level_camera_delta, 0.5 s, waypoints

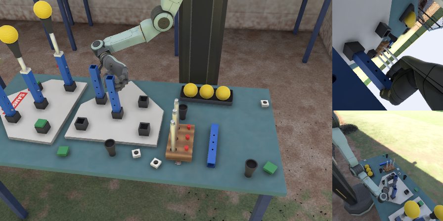R -264 790 956, -10 -3 -99, 97 23 -11, 26, tips 22 32 148, 27 79 151, 5 75 149, -17 69 147. Base. Camera 991, -2 71 71, 100 3 0

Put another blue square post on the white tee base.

R500513500500500500485t499537486i500484495m501491496r502490496
